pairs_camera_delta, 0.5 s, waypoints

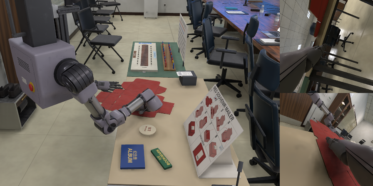R -9 152 1658, -14 76 63, -52 -60 61, 31, tips 55 104 75, 30 144 96, 5 156 100, -20 145 97, -44 123 85. L -222 0 2034, 48 46 75, -87 16 47, 29, tips 55 -104 74, 30 -143 97, 5 -153 102, -20 -145 97, -45 -123 84. Base. Camera 1664, 1 -88 -47

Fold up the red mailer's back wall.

R: position x=+4 y=+23 z=+4 rotation rx=-0.5 ry=+0.2 rz=-0.1 grip=-11 thumb thumb_x=+0 thumb_y=+0 thumb_z=+0 index index_x=+0 index_y=-1 index_z=+1 middle middle_x=+0 middle_y=-3 middle_z=+4 ring ring_x=+1 ring_y=-2 ring_z=+3 little little_x=+0 little_y=-1 little_z=+1 | L: position x=+14 y=+1 z=-4 rotation rx=+0.0 ry=-0.1 rz=+0.0 thumb thumb_x=+0 thumb_y=+0 thumb_z=+0 index index_x=+0 index_y=+0 index_z=+0 ring ring_x=+0 ring_y=+0 ring_z=+0 little little_x=+0 little_y=+0 little_z=+0 | base forward=+0 left=+0 turn_left=+0.0
